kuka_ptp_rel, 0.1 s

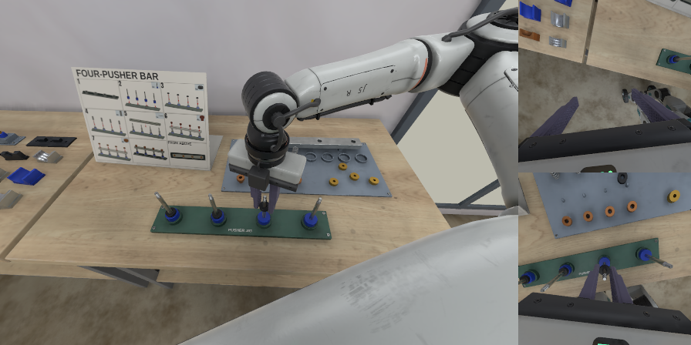R joints 101 37 -99 123 -83 83 -52, 348 -115 95, 0 0 -100, -67 -74 0, 25. L joints -12 118 22 97 118 -94 17, 392 443 257, 0 0 -100, 0 -100 0, 128. Torso joints 383. Base. Head -20 50. Camera 142 -26 479, 60 -22 -77, -34 -94 0

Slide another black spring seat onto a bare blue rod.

R: PTP_REL {A1 -1.41, A2 -0.11, A3 -1.02, A4 -0.04, A5 -1.98, A6 -0.96, A7 0.25}
R: GRIP(0.5)
